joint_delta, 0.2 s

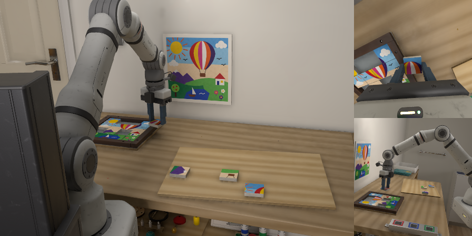R joints 11 42 83 0 55 23, 669 -114 65, -1 0 -100, -56 -83 0, 46. Torso joints 428. Base. Camera -669 -313 561, 94 9 -34, 8 -100 -4

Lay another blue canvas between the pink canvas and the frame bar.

R456543424504531461491
